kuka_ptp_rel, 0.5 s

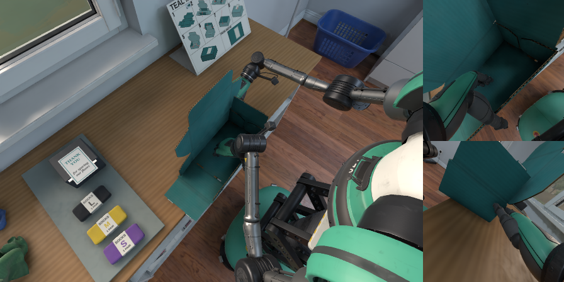R joints 39 24 -21 53 89 -84 -95, 517 -174 778, 1 34 -94, 2 94 34, 29, tips 56 104 74, 27 141 99, 4 153 102, -18 145 97, -40 123 85. L joints 17 14 -43 115 7 -97 37, 364 17 813, -29 4 -96, -94 16 29, 96, tips 15 9 123, 21 -104 125, 4 -104 125, -12 -107 122, -28 -105 102. Torso joints 283. Base. Camera 248 317 1545, 27 -37 -89, -77 -64 3

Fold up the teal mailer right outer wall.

R: PTP_REL {A1 5.78, A2 -0.81, A3 -2.63, A4 -4.68, A5 -0.80, A6 -6.85, A7 5.26}
R: GRIP(28.1)
R: SET_thumb({thumb_x -0.3, thumb_y -0.1, thumb_z -0.1})
R: SET_index({index_x -0.6, index_y 2.1, index_z -3.3})
L: GRIP(95.7)
L: SET_thumb({thumb_x 1.2, thumb_y 0.5, thumb_z -0.6})
